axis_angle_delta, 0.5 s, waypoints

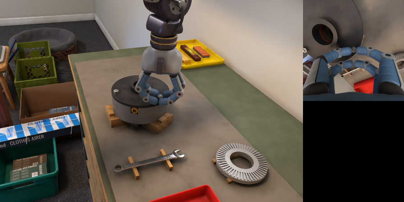R 847 135 106, 0 0 -100, 87 -49 -1, 8, tips 18 -11 131, 18 14 132, -18 9 131, -18 -9 131. Base. Camera 617 -377 483, 31 77 -56, 94 -35 4

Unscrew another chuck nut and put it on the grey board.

position: 0.0 0.1 -0.1; rotation: -0.23 0.44 -0.87 0.5; gripper: 0.0; thumb: 0.0 0.8 -0.5; index: 0.0 -1.4 -0.9; middle: 0.0 -1.2 -0.8; ring: 0.0 1.2 -0.8
